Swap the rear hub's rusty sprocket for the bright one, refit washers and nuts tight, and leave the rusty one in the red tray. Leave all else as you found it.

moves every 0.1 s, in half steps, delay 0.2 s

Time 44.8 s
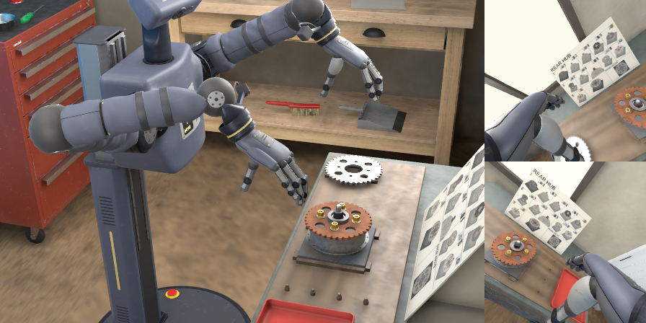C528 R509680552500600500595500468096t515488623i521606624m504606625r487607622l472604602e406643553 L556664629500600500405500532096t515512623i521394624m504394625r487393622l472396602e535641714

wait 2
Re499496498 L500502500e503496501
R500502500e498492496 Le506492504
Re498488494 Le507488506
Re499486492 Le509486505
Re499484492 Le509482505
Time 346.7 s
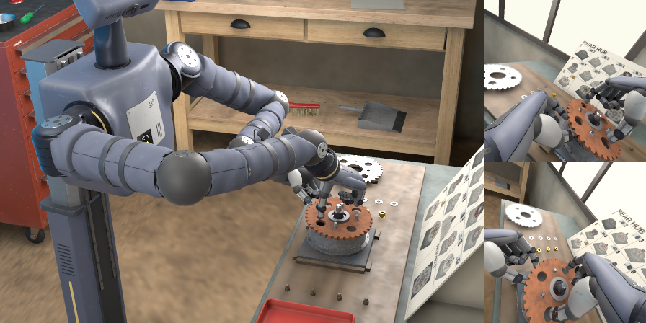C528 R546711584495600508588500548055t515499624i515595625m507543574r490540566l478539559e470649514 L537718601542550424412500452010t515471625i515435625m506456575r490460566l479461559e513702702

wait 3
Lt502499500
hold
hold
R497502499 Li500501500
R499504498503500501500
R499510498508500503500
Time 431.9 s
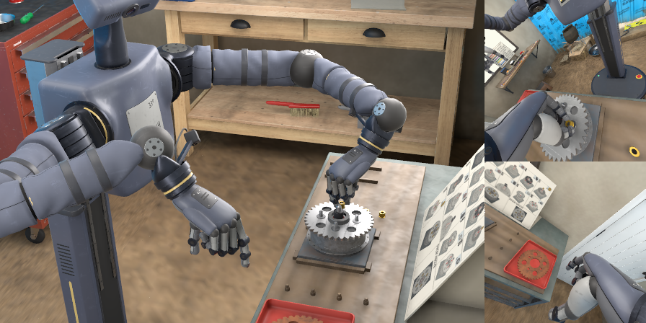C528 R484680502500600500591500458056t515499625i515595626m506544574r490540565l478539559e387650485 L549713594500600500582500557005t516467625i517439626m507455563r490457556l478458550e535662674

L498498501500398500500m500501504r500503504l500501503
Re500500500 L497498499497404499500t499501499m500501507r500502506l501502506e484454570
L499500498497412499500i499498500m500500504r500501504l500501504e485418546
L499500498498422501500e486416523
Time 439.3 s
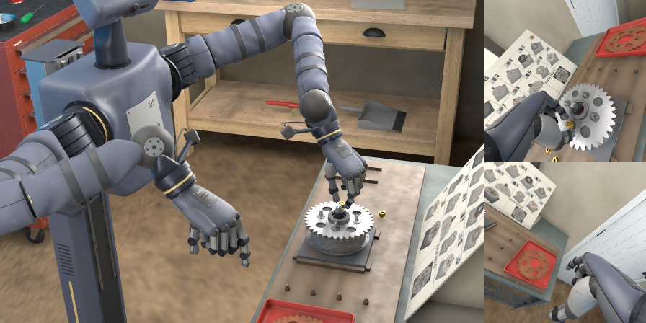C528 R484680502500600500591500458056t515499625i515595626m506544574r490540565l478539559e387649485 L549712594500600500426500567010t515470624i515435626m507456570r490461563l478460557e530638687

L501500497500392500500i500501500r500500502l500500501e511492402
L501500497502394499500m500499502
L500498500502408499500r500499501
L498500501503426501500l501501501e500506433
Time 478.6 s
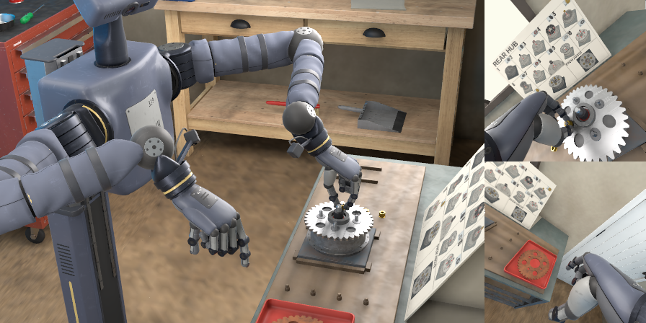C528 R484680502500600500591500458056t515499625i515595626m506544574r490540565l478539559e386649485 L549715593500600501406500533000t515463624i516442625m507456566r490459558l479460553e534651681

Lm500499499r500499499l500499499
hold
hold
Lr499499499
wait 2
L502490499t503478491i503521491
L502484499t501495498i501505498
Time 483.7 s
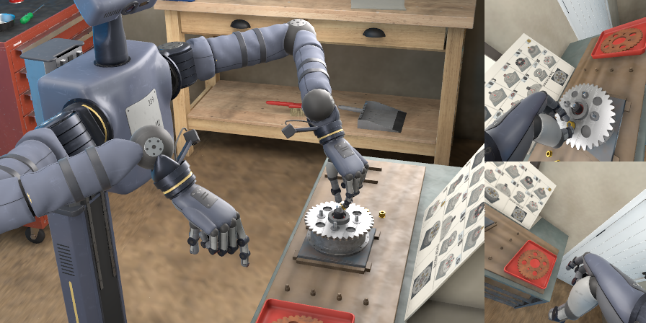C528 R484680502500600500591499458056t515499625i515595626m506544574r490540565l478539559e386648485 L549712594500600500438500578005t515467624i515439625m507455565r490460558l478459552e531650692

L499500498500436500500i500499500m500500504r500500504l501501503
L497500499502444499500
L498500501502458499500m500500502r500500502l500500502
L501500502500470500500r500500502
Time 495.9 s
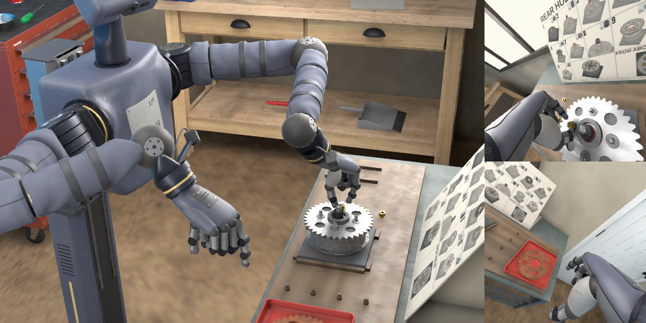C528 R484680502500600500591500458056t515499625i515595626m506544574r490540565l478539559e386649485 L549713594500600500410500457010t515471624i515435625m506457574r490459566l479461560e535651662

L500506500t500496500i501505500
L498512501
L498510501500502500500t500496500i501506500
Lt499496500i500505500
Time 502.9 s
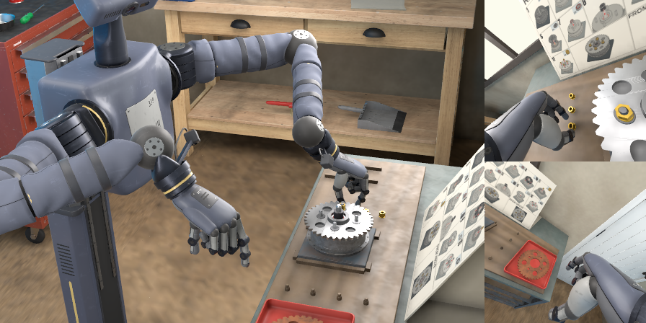C528 R484680502500600500591500458056t515499625i515595626m506544574r490540565l478539559e386649485 L557730619500600500401500485011t515471625i515435625m507456574r490460566l478461560e531657692

L500514500
L500510500e502496495
Le501494497
hold
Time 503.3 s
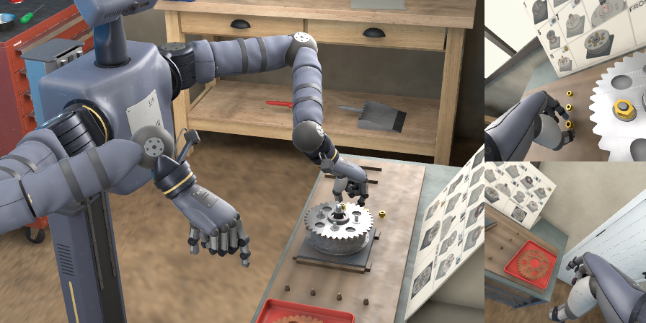C528 R484680502500600500591500458056t515499625i515595626m506544574r490540565l478539559e386649485 L558733619500600500401500484011t515471625i515435625m507456574r490460566l478461560e532658691

Li500499500
hold
Lt500495500i500504500
Lt500494500i500505500
Lt500494500i500505500
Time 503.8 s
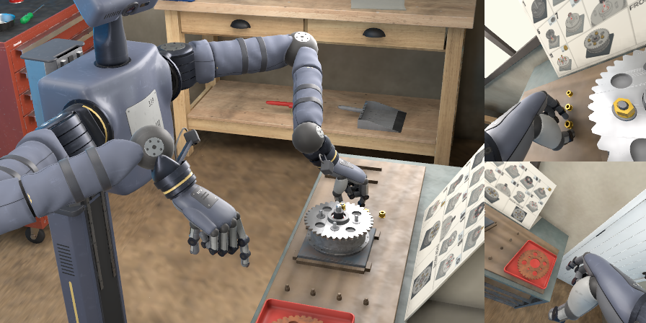C528 R484680502500600500591500458056t515499625i515595626m506544574r490540565l478539559e386649485 L558734619500600500401500484008t515469625i515436626m507456574r490460566l478461560e532658691

Lt500495500i501506500
Lt500495500i501505500
Lt500497499i500503499
Lt501492497i501507497m500500498r500499498l501500499
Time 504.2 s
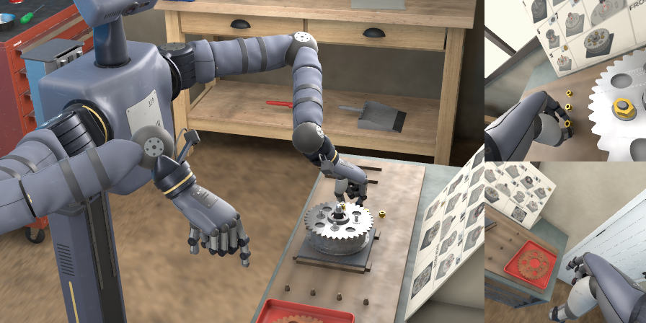C528 R484680502500600500591500458056t515499625i515595626m506544574r490540565l478539559e386649485 L558733619500600500401500484002t515465625i516440626m507456574r490460566l478461560e532658691

Lt501487495i502512495m500500497r500500497l501500497
Lt501485495i502514495
Li502514495m500500497r500500497l501500497
Lm500500497r500500497l501500498
Lm500500497l500500498
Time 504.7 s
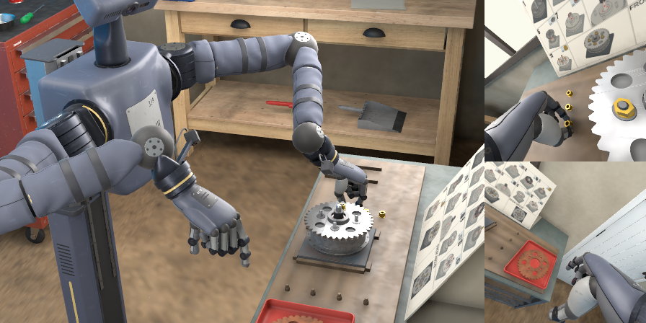C528 R484680502500600500591500458056t515499625i515595626m506544574r490540565l478539559e386649485 L558734619500600500401500484000t515464624i516441625m507456572r490460563l479461557e532658691

Lt502486495m500500497r500500497l500500498
hold
L500496500m500500497r500499497l500499498
L500488500
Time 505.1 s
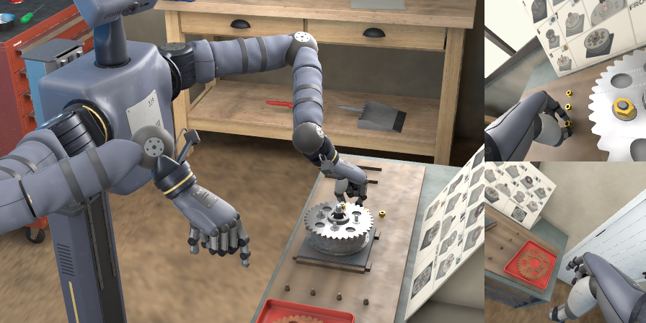C528 R484680502500600500591500458056t515499625i515595626m506544574r490540565l478539559e386649485 L558734619500600500401500484000t515464624i516441625m507456568r490460560l479460554e532658691

L500470500500496500500m500500497r500499498l500499498
L498452496500492500500
L495430487500482500500m500499497r500499499l500499498
L492416475500472500500e509462464
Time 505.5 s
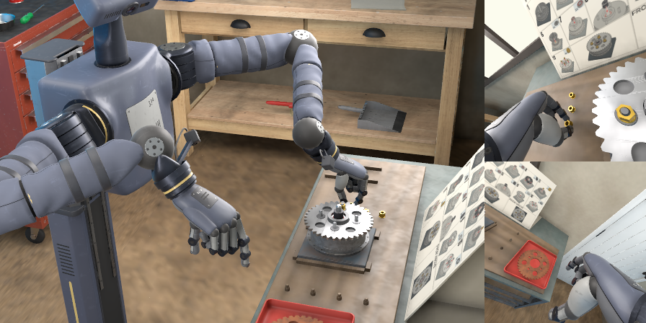C528 R484680502500600500591500458056t515499625i515595626m506544574r490540565l478539559e386649485 L558727619500600500402500481000t515464624i516441625m507456565r490459557l478459552e532655692

L488412462500462500500e512458441
L483416451502456499500r499499499e512460421
L479434435503454501500e506448397
L473456420501454502500e496436378
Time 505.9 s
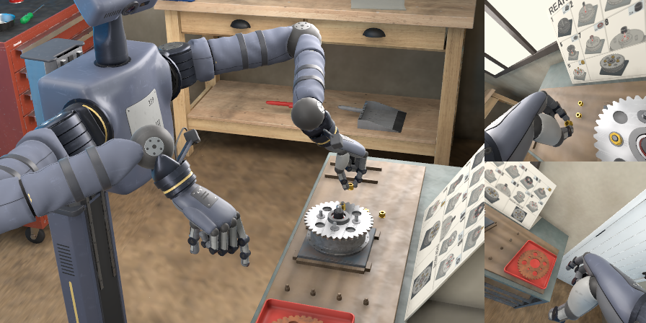C528 R484680502500600500591500458056t515499625i515595626m506544574r490540565l478539559e386648485 L555709611500600500410500456001t515464624i516441625m507455563r490458557l478458551e534647680

L470476408500452500500e483438362
L468490405502452499500e471452360
L468498405500456500500e468484368
L471502410500460500500e468512388
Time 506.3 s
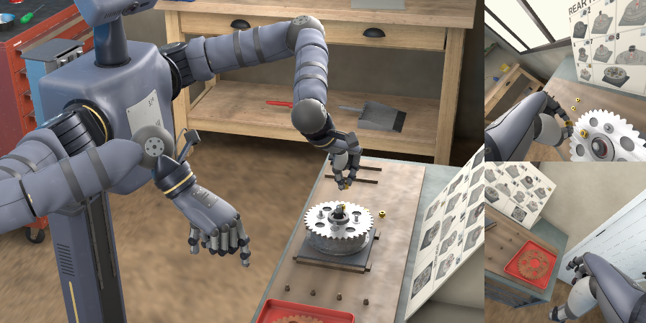C528 R484680502500600500591500458056t515499625i515595626m506544574r490540565l478539559e386648485 L549703592500600500431500427001t515464624i516441625m507455563r490458556l478458551e531635651

L476512428500470500500e470520408
L482522447500480500500e470512430
L489528470498488501500e480508458
L497528488
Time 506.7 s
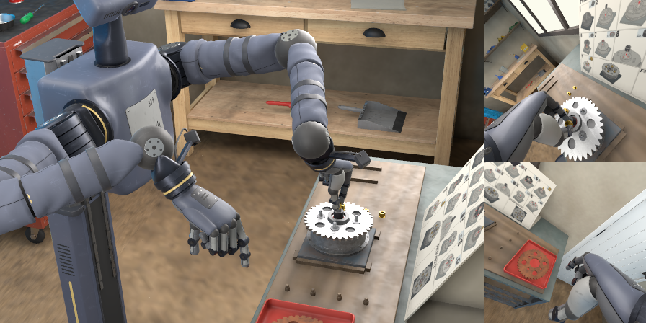C528 R484680502500600500591500458056t515499625i515595626m506544574r490540565l478539559e386648485 L543706575500600501451501413001t515464624i516441625m507455563r490458556l478458551e524637630

L501520497
L501510502500500500500
L501504502
hold
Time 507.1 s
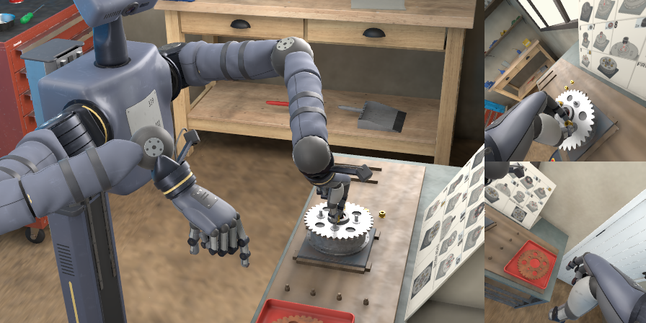C528 R484680502500600500591500458056t515499625i515595626m506544574r490540565l478539559e386649485 L543710574500600500452500412001t515464624i516441625m507455563r490458556l478458551e523640627

hold
hold
hold
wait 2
L496500500
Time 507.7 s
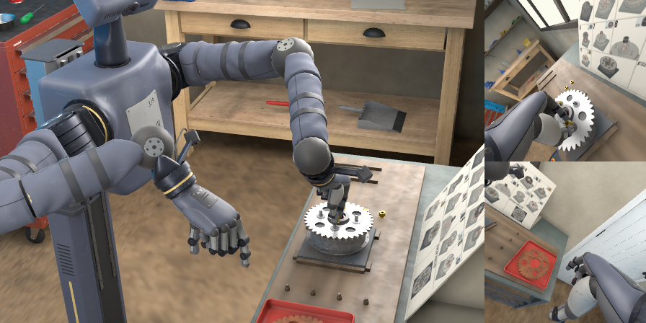C528 R484680502500600500591500458056t515499625i515595626m506544574r490540565l478539559e386649485 L543710574500600500452500412001t515464624i516441625m507455563r490458556l478458551e523640627

hold
L496504500
L496508502
L498512501
L500512500
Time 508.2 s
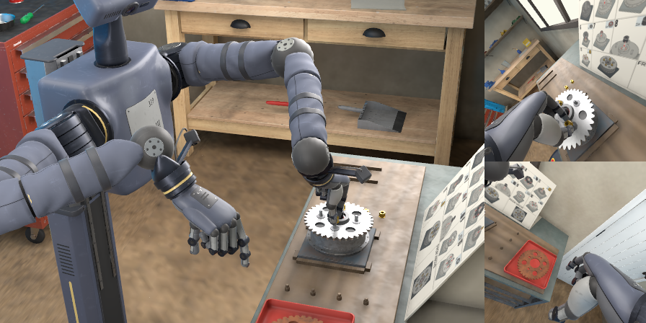C528 R484680502500600500591500458056t515499625i515595626m506544574r490540565l478539559e386649485 L542711574500600500452500412001t515464624i516441625m507455563r490458556l478458551e523640627

L500508500
L500506500499502498500
L498504501499520498500
L498500501500542500500
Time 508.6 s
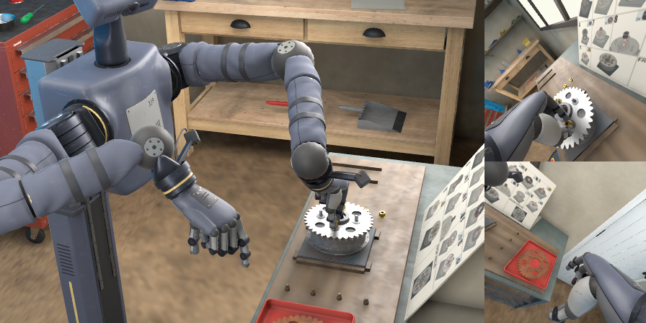C528 R484680502500600500591500458056t515499625i515595626m506544574r490540565l478539559e386649485 L542713574500600500452500412001t515464624i516441625m507455563r490458556l478458551e523641627

L500500500500564500500
L500500500500582500500e514464548
L499498503500592500500
L499500503500596500500
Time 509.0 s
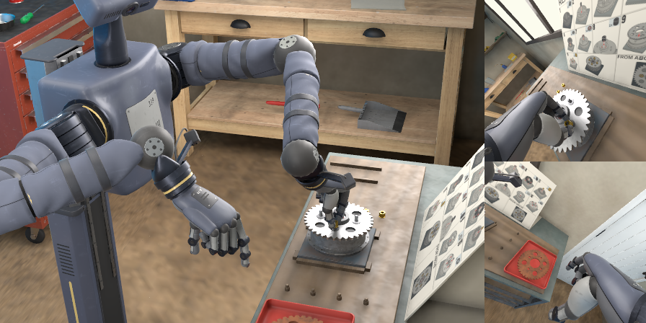C528 R484680502500600500591500458056t515499625i515595626m506544574r490540565l478539559e386649485 L542713574500600500418501442001t515464624i516441625m507455563r490458556l478458551e526636634

L498500501499596503500e519480577
L498500501499596503500
L499500503500598500500e515494583
L499500503500598500500
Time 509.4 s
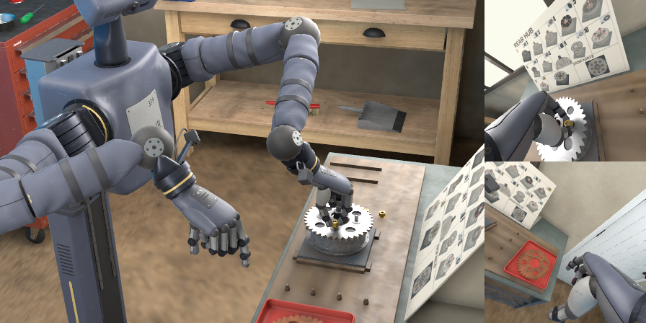C528 R484680502500600500591500458056t515499625i515595626m506544574r490540565l478539559e386649485 L542713575500600500401500511001t516463624i516441625m507455563r490458556l478458551e530632650

L499500503498590501500e509502577
L499500503498582501500
L501498502498564501500
L500498500498544501500
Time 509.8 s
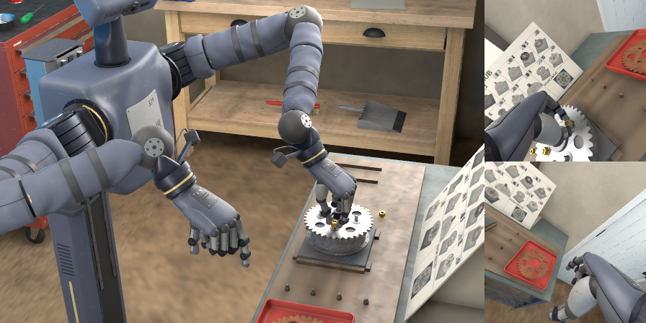C528 R484680502500600500591500458056t515499625i515595626m506544574r490540565l478539559e386648485 L542713575500600500425500566001t516463624i516441625m507455563r490458556l478458551e531632666

L500498500500524500500
hold
hold
hold
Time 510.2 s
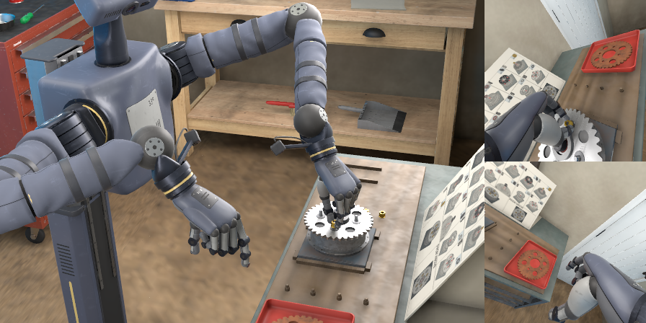C528 R484680502500600500591500458056t515499625i515595626m506544574r490540565l478539559e386648485 L542713575501600500448500585001t516463624i516441625m507455563r490458556l478458551e532632670

L502496499t500494498i501508498
L502494499500496500500t500501500i500501500
L502492499500476500500t500501500i500498500e497492488
L500494500500450500500t500502500i500497500e497490473
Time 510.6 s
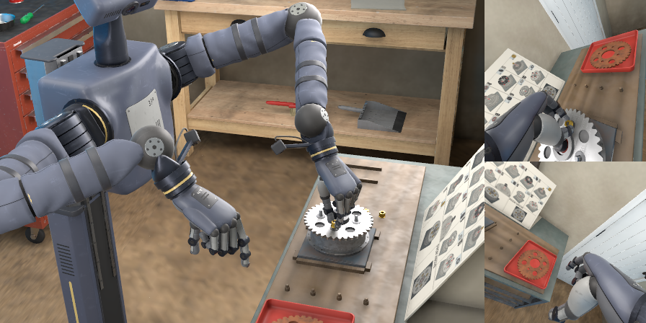C528 R484680502500600500591500458056t515499625i515595626m506544574r490540565l478539559e386648485 L542713575500600500444500583003t516465624i516440626m507455563r490458556l478458551e532632670

L499498498500424500500t500503500i499496500
L499502498500408500500e494496429
L499502498500400500500
L499500498502398499500t500502500m500501503r500501502l500501502e485502409
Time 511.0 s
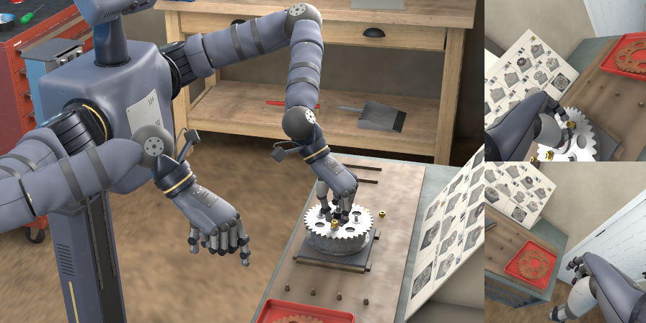C528 R484680502500600500591500458056t515499625i515595626m506544574r490540565l478539559e386648485 L542712575500600500412500547008t515468624i515437626m507455563r490458556l478458551e531631660

L498500501502398499500m500501504r500500503l500501503
L498502501502398499500r500501503e479514414
L498502501501398502500m499501507r501503504l501501506
L498502501501400502500r500501505
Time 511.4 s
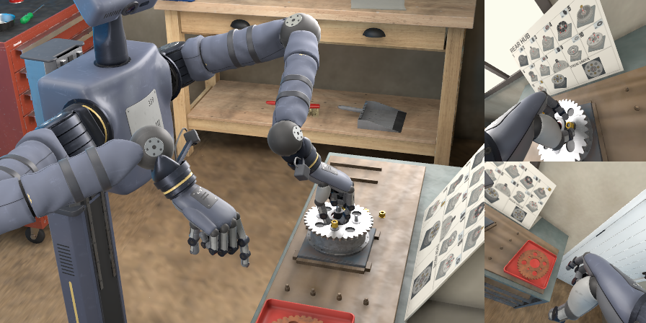C528 R484680502500600500591500458056t515499625i515595626m506544574r490540565l478539559e386649485 L542712574500600499407500464009t515470624i515436626m507456566r490459559l478459554e528633642

L498502501503412501500e481528441
L500502500503428501500m500500502r500499503l500500502
L500500500502450499500m500500502r500500502
L499500503500470500500m500500502r500500502
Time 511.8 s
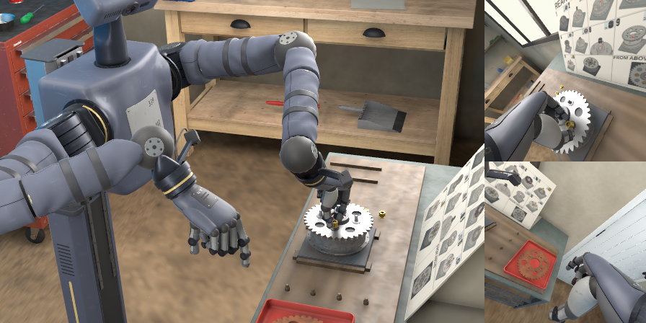C528 R484680502500600500591500458056t515499625i515595626m506544574r490540565l478539559e386648485 L542712574500600500440500420009t515470624i515436626m506457572r490460564l478460558e524639630

L499500503500484500500l501501501
Lm500499501
Lm500499501
hold
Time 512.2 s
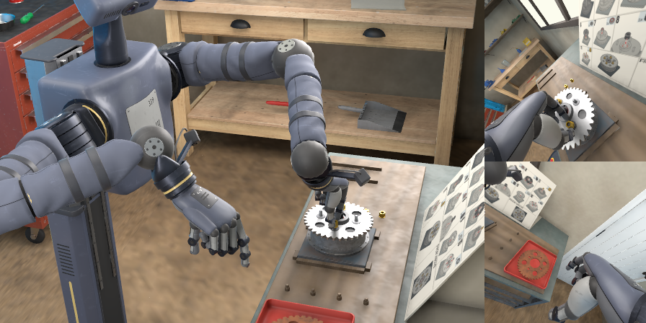C528 R484680502500600500591500458056t515499625i515595626m506544574r490540565l478539559e386648485 L542712575500600500453500412009t515470624i515436626m506457574r490460566l479461560e523641627

Lt500496500i501506500
L502504499500502500500t500495500
L502506499i501507500
L500504500t500495500i501507500
L500502500500506500500t500497499i501505498
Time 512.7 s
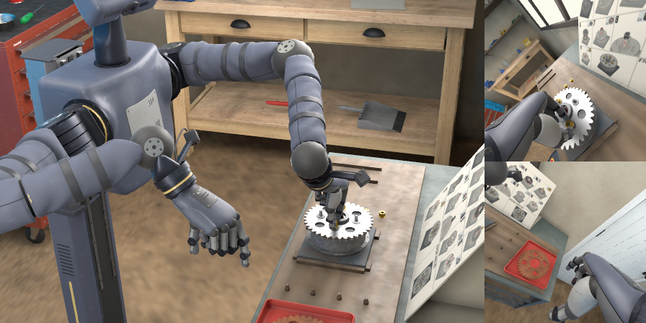C528 R484680502500600500591500458056t515499625i515595626m506544574r490540565l478539559e386648485 L542713575500600500452500412003t515466625i516440626m506456574r490460566l479461560e523641627

L500502500500528500500t500492497i501510496m500500498r500500498l500499498
L500502500500552500500t501487495i502515494m500500497r500500497l500500497
L500500500498578501500t501487495i503515494m500500497l501500497e514468544
L500500500498598501500t501486495i503515494m500500497r500500497l501500497
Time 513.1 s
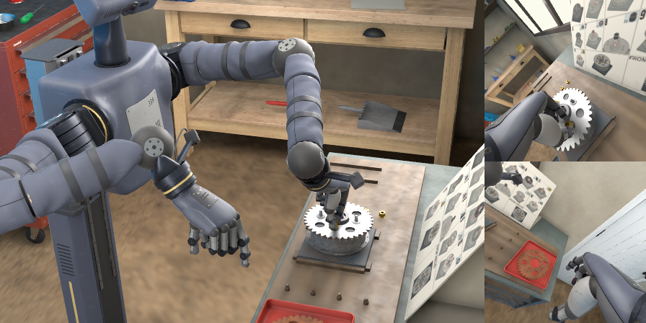C528 R484680502500600500591500458056t515499625i515595626m506544574r490540565l478539559e386648485 L542713575500600501435500424001t515465624i516442626m506456573r490460564l479461558e524639630

L500498500500606500500m500500497r500500497e519466570
L500498500500606500500t502486496m500500497l500500498
L500498500500606500500m500500497r500500497l500500498e519478590
L498498501498606501500
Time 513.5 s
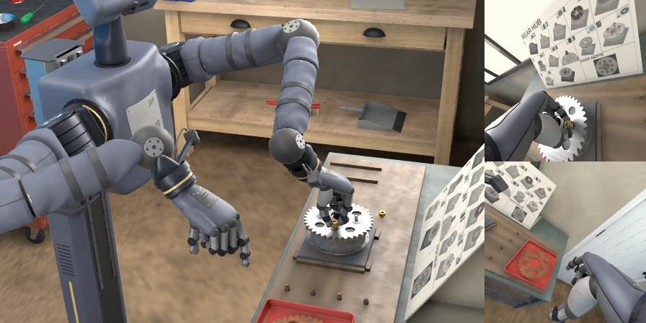C528 R484680502500600500591500458056t515499625i515595626m506544574r490540565l478539559e386649485 L542713574500600501401500490001t515465624i517443625m506456569r490460561l479461555e528632645

L498500501498606501500m500500497r500499497l500499498e514498594
L501500502498604501500
L501498502500588500500m500500497l500499498
L500498500498566501500e501500539
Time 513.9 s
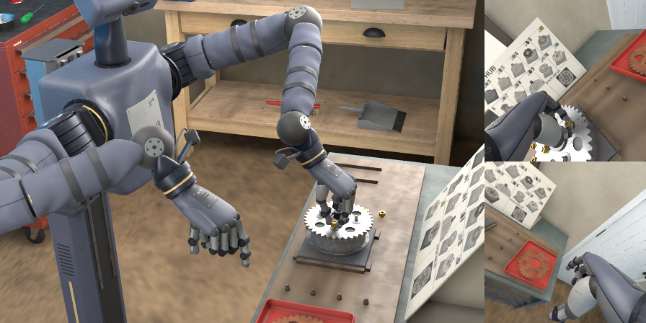C528 R484680502500600500591500458056t515499625i515595626m506544574r490540565l478539559e386649485 L542713575500600501429500571001t516465624i517442625m506456565r490459558l479460553e531632664

L500498500498536501500m500499498r500499499l500499499
L502498499498512501500
hold
Lr499499499l500499499
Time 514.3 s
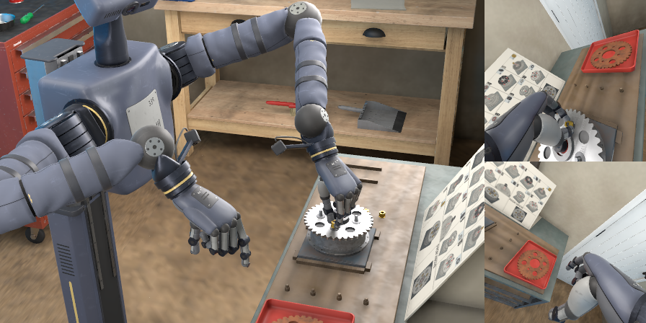C528 R484680502500600500591500458056t515499625i515595626m506544574r490540565l478539559e386648485 L542713574500600500448500585002t516465624i517442625m506455563r490459557l478459551e531632669

L500498500t501490497i501511497
L500496500t500496499i500504499r500499500l501500500
L500494500500496500500t500501500i500499500r501501501l500501501
L500494500500476500500t500502500i500498500
L500496500500450500500t500503500i500497500
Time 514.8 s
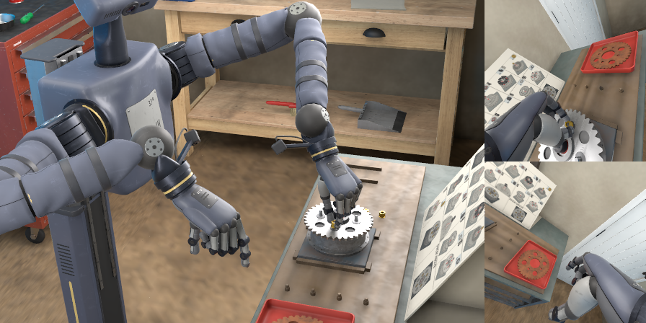C528 R484680502500600500591500458056t515499625i515595626m506544574r490540565l478539559e386648485 L542713574500600500446500584003t516466625i516441626m506455563r490458556l478458551e531632669

L498500501502426499500t500503500i500496500e496494450
L497502499502408499500
L499500498500400500500i499498500m500500502r500501502l501501502e487494414
L500500500500398500500i499499500m500502506r499500504l501502503
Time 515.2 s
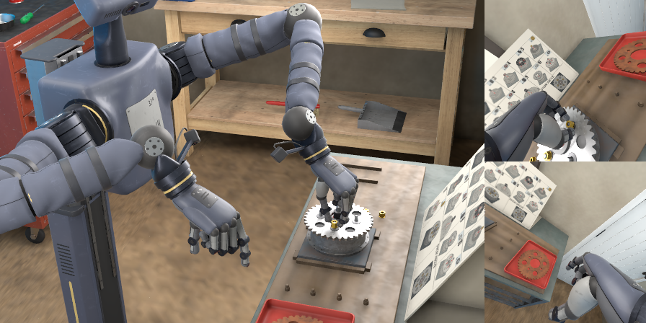C528 R484680502500600500591500458056t515499625i515595626m506544574r490540565l478539559e386649485 L542712575500600500408500539009t515470625i517437626m506455563r491459557l478459552e531631660

L500500500502398499500m500501504r499501503l501501505e490526415
L500502500503398501500m500501507r499500506l500501504
L501502502503398501500l500500504
L498502501502400499500m500500505l500501502e478526427
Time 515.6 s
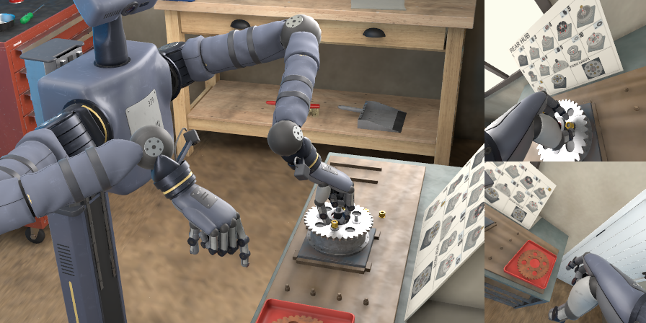C528 R484680502500600500591500458056t515499625i515595626m506544574r490540565l478539559e386648485 L543712574500600499407499464009t515470625i516436626m506457570r490460563l478461557e529635643

L496502500502412499500r500500502l501500502
L498502501503428501500m500500502e481518456
L501500502501450502500
L501500502500470500500
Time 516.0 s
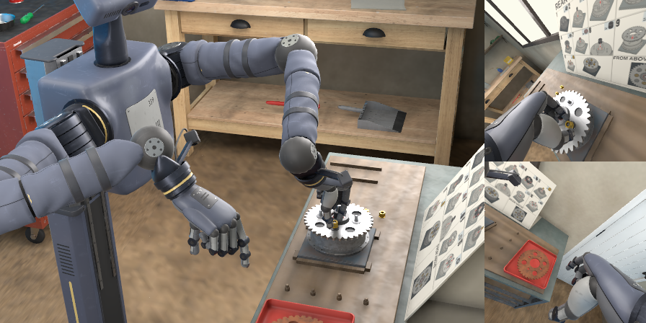C528 R484680502500600500591500458056t515499625i515595626m506544574r490540565l478539559e386648485 L542712574500600500440500420009t515470625i516436626m506457573r490460565l479461559e525640630

L498500501500484500500
Li499499500
hold
hold
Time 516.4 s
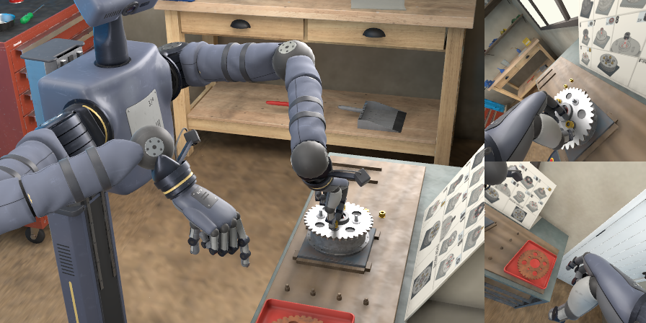C528 R484680502500600500591500458056t515499625i515595626m506544574r490540565l478539559e386649485 L542712574500600500453500412009t515470625i516436626m507457574r490460566l479461559e524642628

L501504502500502500500t500494500i501506500
L501506502
L501506502500502500500i501506500
L500502500500506500500t500497500i500501500
L500502500500528500500t500494498i501506498
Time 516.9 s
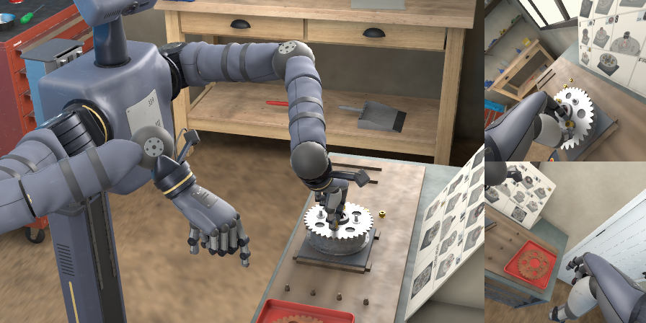C528 R484680502500600500591500458056t515499625i515595626m506544574r490540565l478539559e386649485 L542713575500600500452500412003t515466625i516440626m507457574r490460566l479461559e524642628

L500502500500552500500t501489496i502512496m500500497r500500497l500500498
L501500502500578500500t501486495i503516494
L503500501500598500500m500500497r500500497l501500497e518466558
L500500500500606500500t501485495m500500497r500500497l501499497
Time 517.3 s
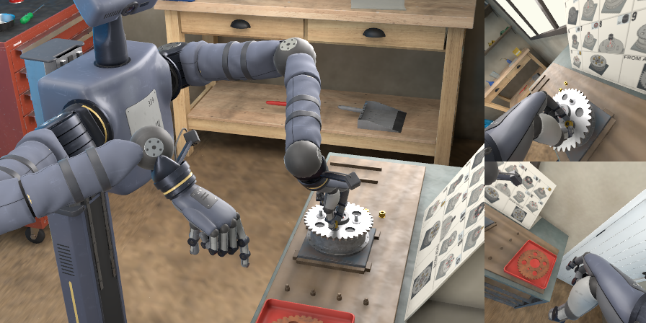C528 R484680502500600500591500458056t515499625i515595626m506544574r490540565l478539559e386649485 L542713575500600500424500436001t516465624i516442626m507457572r490460564l479461558e526639634

L500500500498606501500m500500497e520472583
L500500500498606501500i501514495m500500497r500500497l500500498
L500500500500606500500m500500497r500499497l500500498e517492593
L500500500500606500500
